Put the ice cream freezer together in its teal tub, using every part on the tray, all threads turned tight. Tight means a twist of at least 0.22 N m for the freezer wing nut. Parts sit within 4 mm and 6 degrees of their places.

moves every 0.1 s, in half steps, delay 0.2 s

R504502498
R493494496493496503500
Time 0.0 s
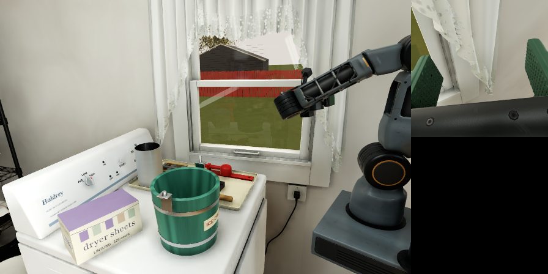C518 R602544477575507566566481427094e641505413

R478484494480490509500
R456470491464480516500
R434456489453466523500
R414444487445452527500
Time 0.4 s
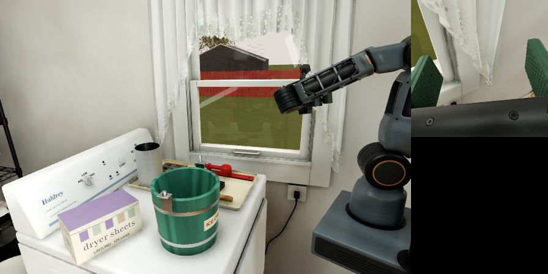C518 R594539477566526570575474439094e644506413

R401434486444438529500
R392426485453428527500
R391422482464422527500
R389418481476418527500
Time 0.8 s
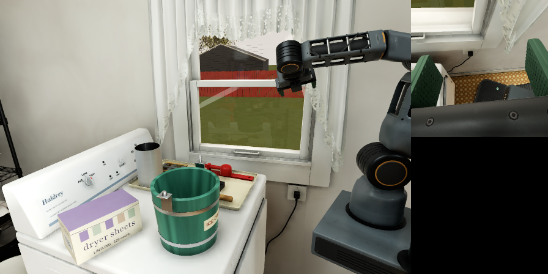C518 R576526475529560574595475483094e648506413

R389416481488418528500
R391414479501418529500
R391412479512420531500
R400414478519428530500
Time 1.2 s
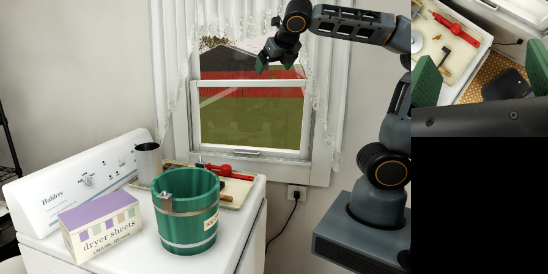C518 R549505471465567566587497550094e647506413

R413424481522440530500
R434440485520456524500
R455458489517472518500
R475478491511484512500
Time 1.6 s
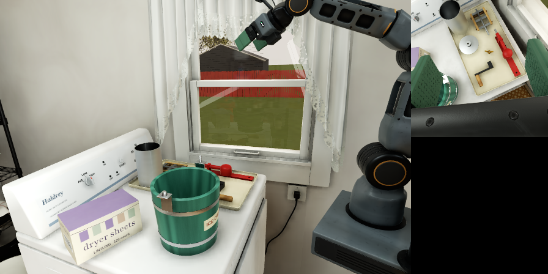C518 R533491468433550554563501578094e643506413

hold
hold
R503502495
hold
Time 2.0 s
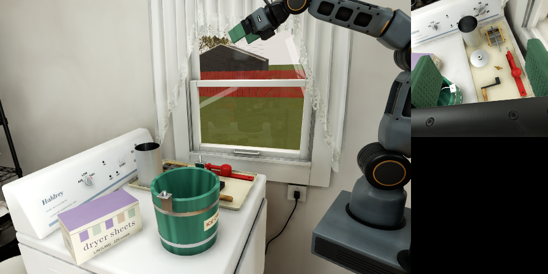C518 R530488468426544552557500582094e643505413

B498500505
B494500516
B488500533
R504500490 B482499549
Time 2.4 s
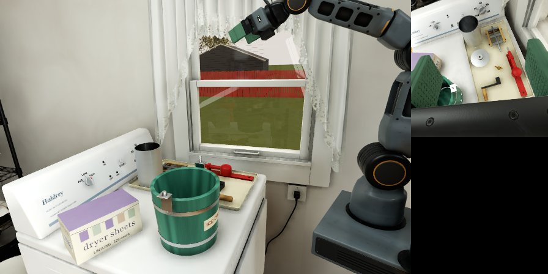C518 R529488464425544549555500583094e643505413

R504500490 B477499561
R503502492 B474499568
B471498575
B473498573
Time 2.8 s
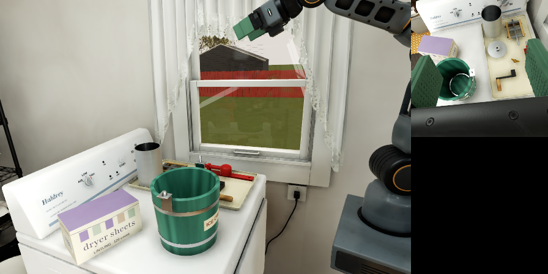C518 R533485436418542538542500591094e648505407

B476498567
B479499557
R509498505 B483499545
B488499531
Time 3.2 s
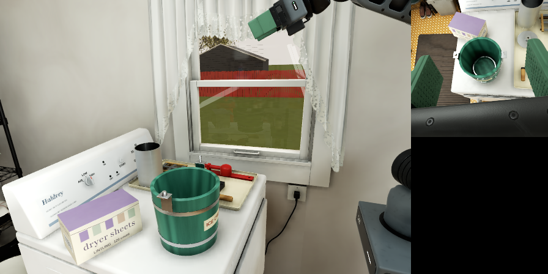C518 R534488408412544520523500597094e653505401

B494500516
R501502503 B502500508
R499504506 B511500515
R496506502 B520500532
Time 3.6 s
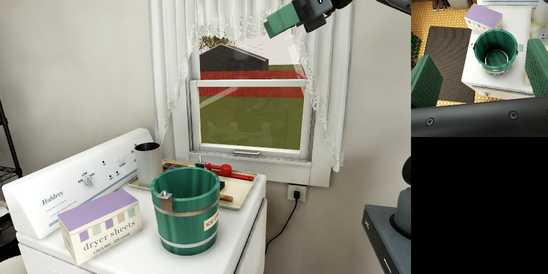C518 R535488399411544514516500599094e656505400

B527501548
R499502497 B534502560
B539502567
R497504498 B543503571
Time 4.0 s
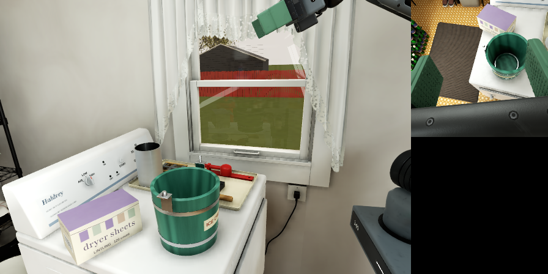C518 R526488386410544503504500600094e645505401

B543503572
B541503569
B537502562
B532502552
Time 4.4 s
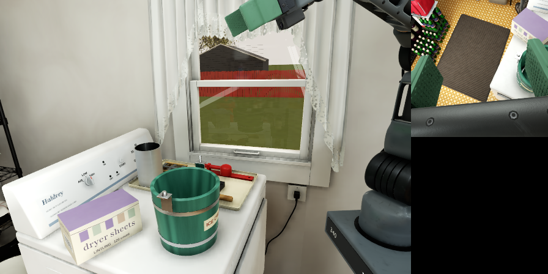C518 R511488356412544482480500598094e626505400

B525501541
B516501527
R503500502 B507500511
B503500496
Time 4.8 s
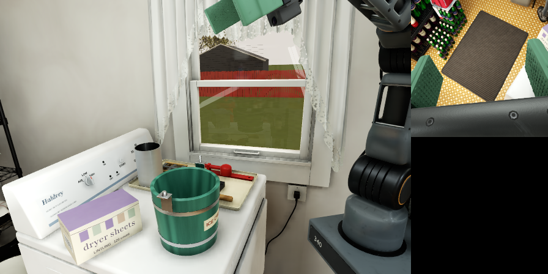C518 R507488342414544473470500595094e614505398

B504500481
R500504500 B509500467
R497504501 B513500454
R498504503 B515500443
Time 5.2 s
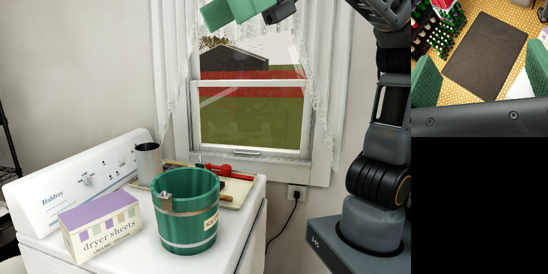C518 R501488350413544478476500597094e612505398

B517499434
R502502501 B519499427
B521499424
B520499424
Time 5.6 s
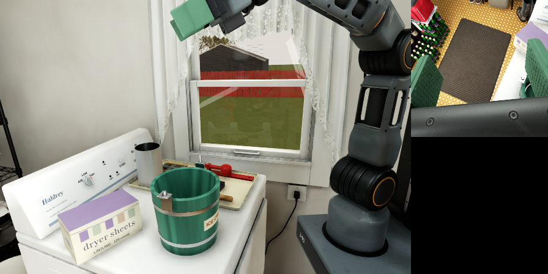C518 R481492371411546493492500600094e607505400

B519499426
B519498430
B518499437
B515499448
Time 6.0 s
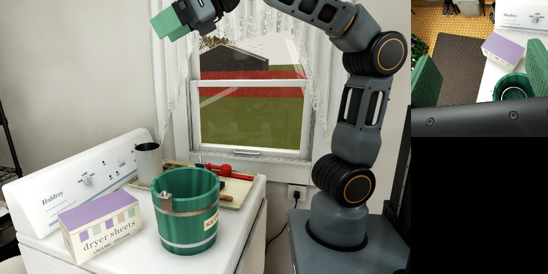C518 R475489404412544515517500599094e602505403

B511499460
B507499473
R506502494 B504499487
R505500491
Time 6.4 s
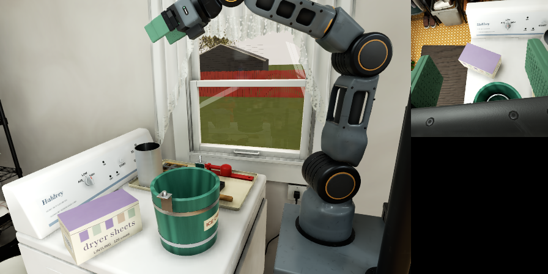C518 R473488419413544524527500596094e598505405

hold
R503502495
hold
hold
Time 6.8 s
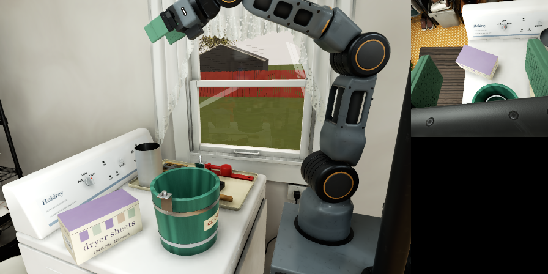C518 R473488419414544525527500596094e598505405

R500516512498504496460 B500500500
R495534530494510494460
R488552549492518490460
R485566566490526486500
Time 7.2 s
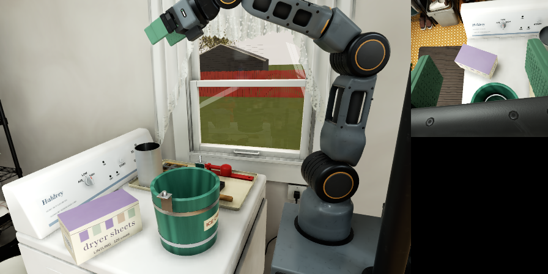C518 R472491422415546526530501595094e597505405

R481580580491530485460
R479586588491534485500
R479588591491536485500
R479588591491536488500
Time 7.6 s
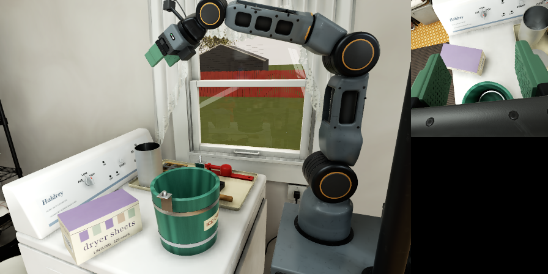C518 R467507439428557539550504586063e589505405

R479588591495538490500
R479588591496538491500
R477588590498538492500
R479588591500538496500
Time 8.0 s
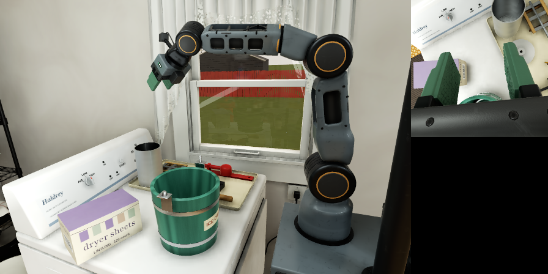C518 R461528462448566555574503567050e576506408

R480586589502536497500
R479586588504536498500
R479590588503534499500
R479592583504532500500
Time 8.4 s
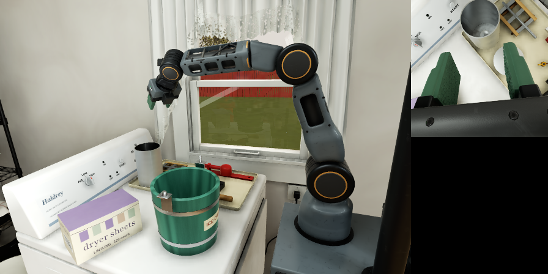C518 R456547482467567567590500544050e560510415

R481592580506530501500
R481594576508528503500
R484590563508522503500
R489582548505514503500
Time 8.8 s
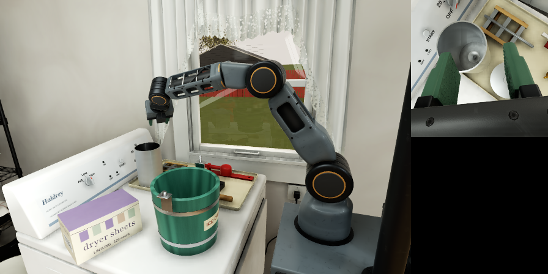C518 R452565497480565574597500526050e544520424

R497562528503508502500
R499542513
R503520502
R506506499
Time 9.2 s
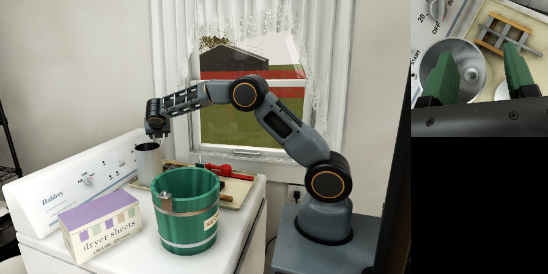C518 R449579505485563576598500519050e537528429

hold
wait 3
R507500497
R508500495
hold
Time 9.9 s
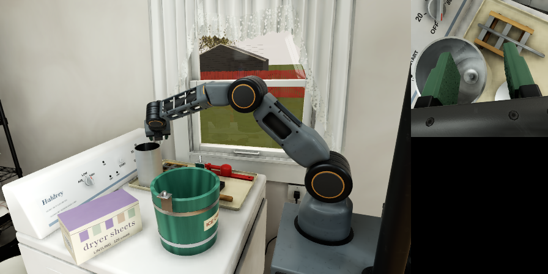C518 R449579505485563577598500519050e537528429

hold
R506502499
hold
R504510500500500500484
R503524507
R503538511
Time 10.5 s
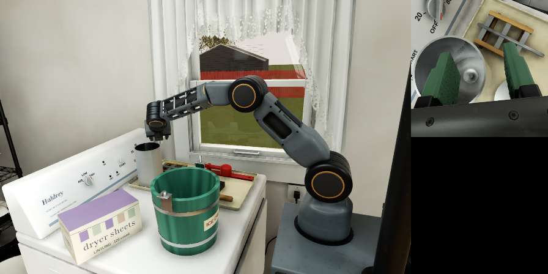C518 R449580505485563576598500519050e537528429

R503544511
R505540508
R505530503
R504518500
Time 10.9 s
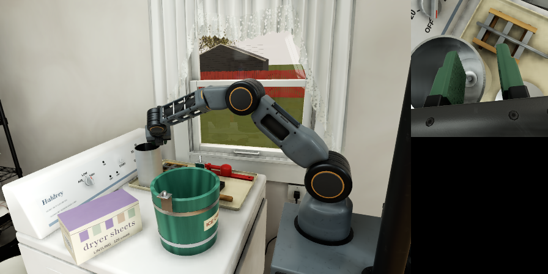C518 R449588508485563576598500519034e534531431

R506508499
hold
hold
hold
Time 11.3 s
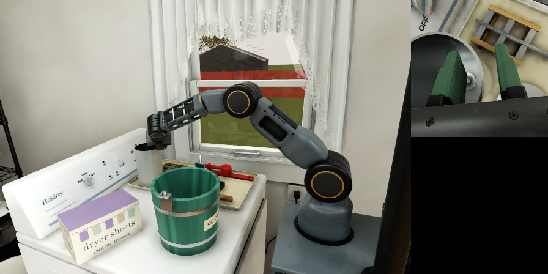C518 R449591508485563576598500519034e534532431

R504500498502500501465
hold
hold
hold
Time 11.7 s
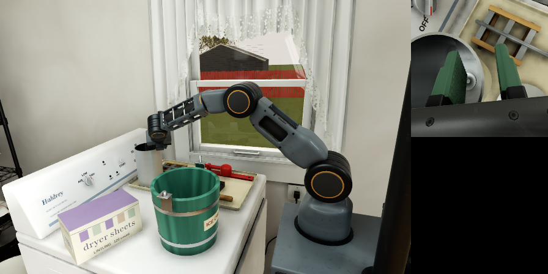C518 R449591508485562577598500519034e534532431

hold
hold
hold
hold
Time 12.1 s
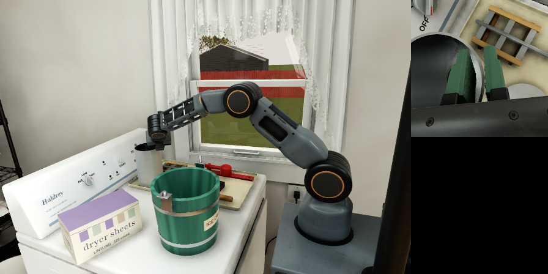C518 R449591508485562577598500519007e534532431

hold
R506500499499500502500
R506492499
R507476497
R513446494499506509500
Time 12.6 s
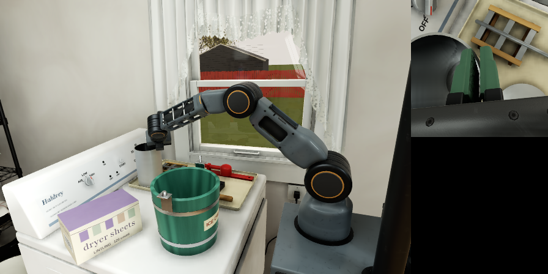C518 R449591508485563576598500519006e534532431

R522422490496514518500
R532406482487524532500
R541404471480534547500
R546412460475542555500
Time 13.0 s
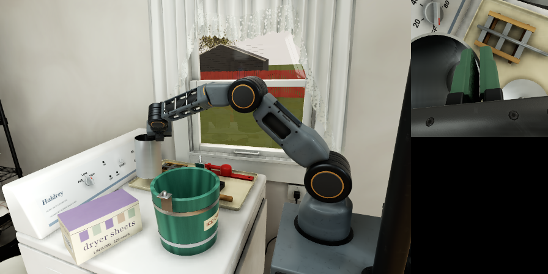C518 R453574506484566574598517506006e539526429

R543424454468546555500
R534436448465546553500
R528444444461548551500
R523450439458548549500
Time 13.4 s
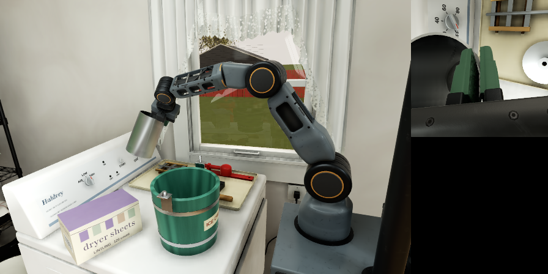C518 R460560498480573565583548472006e551516423

R521454435456548548500
R519458434454550544500
R516462432450552539500
R514466431450550535500
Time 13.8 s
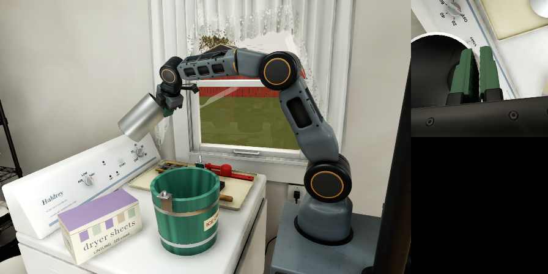C518 R464550484473584547548554431006e559512419

R514468431448552531500
R514470431446552526500
R512472432446552523500
R510474431445552517500
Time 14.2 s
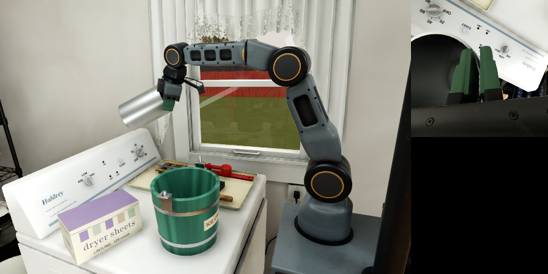C518 R466542468468592521500522402006e563510417

R511474429443554512500
R513478430444554507500
R513480430444552503500
R513480430444552499500
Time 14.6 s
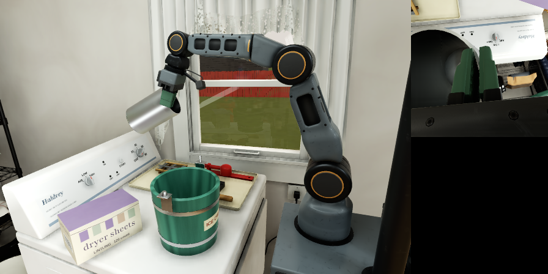C518 R468538455465594497465484408005e565509416

R510484431443552493500
R510486431443550486500
R512488432443548481500
R512492432444548477500
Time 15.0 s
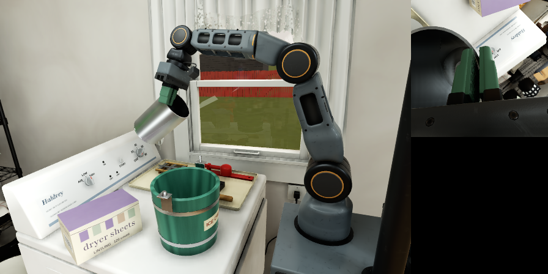C518 R469534440465589470433454442005e567508415

R511496434444546472500
R509502435446544466500
R507510439449540461500
R508520446453538459500
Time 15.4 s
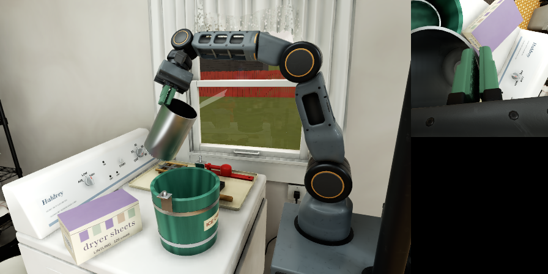C518 R471533426467577445411455490005e568508414

R505534454457536459500
R503552464467530463500
R501574475474524465500
R501588487483516475500
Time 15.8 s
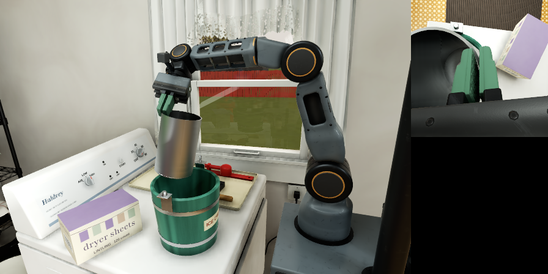C518 R471542416472565429404488527005e568507413

R501596494491508488500
R504586498499502494500
R506560499
R506532499
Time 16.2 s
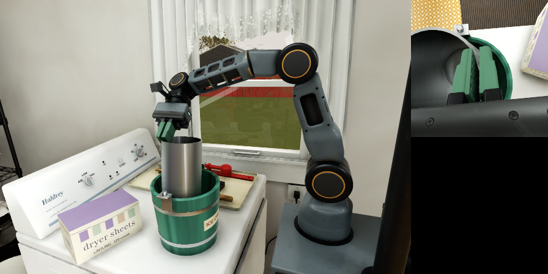C518 R470560414473563427406497533005e565509415

R504512500
R504502500
hold
R506498499498500499500
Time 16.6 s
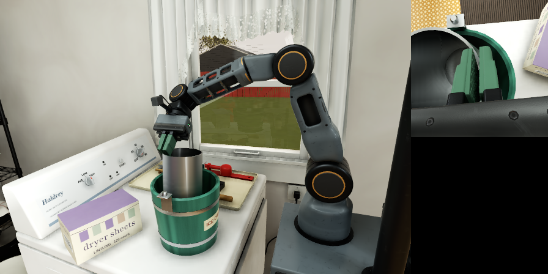C518 R470564415473563427405498532005e564509415

hold
R506502499499500497500
R506520501509500494500
R504544505519500493500
R504572505519500493500
R503586502511502493500
